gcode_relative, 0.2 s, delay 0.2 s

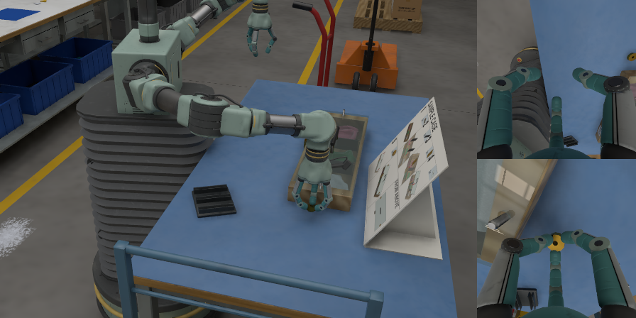R 550 -453 41, 0 0 -100, -19 -98 0, 18, tips 0 -15 144, 16 6 145, -17 8 145. L 378 318 229, 0 0 -100, 97 24 0, 55, tips 0 36 146, 31 -17 147, -31 -17 146. Base. Camera 405 -1612 831, -4 87 -49, 100 6 1

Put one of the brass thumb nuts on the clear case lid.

T1 G91 G1 X9.4 Y20.2 Z19.8 A-0.4 B0.1 C14.7 S3.0
T2 G91 G1 X0.0 Y0.0 Z0.0 A0.0 B0.0 C0.0 S54.9
